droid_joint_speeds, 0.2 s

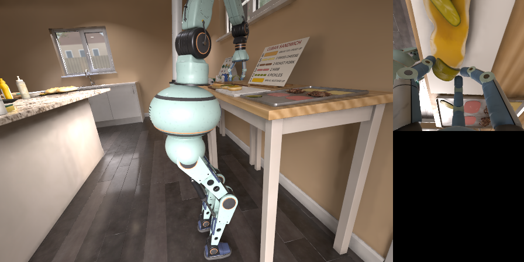R joints -33 10 130 -7 34 67, 285 192 967, 0 -1 -100, 89 -46 0, 39, tips 0 -58 150, 10 6 146, -11 6 147. Torso joints 289. Base. Camera -184 -825 1028, 16 93 -32, 98 -20 -9

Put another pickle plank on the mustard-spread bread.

[-0.22, 0.38, -0.33, 0.20, 0.00, 0.75, 0.73, 0.000, 0.000, 0.000, 0.000, 0.000, 0.000, 0.000, 0.000, 0.000, 0.000, 0.000, 0.000, 0.00]
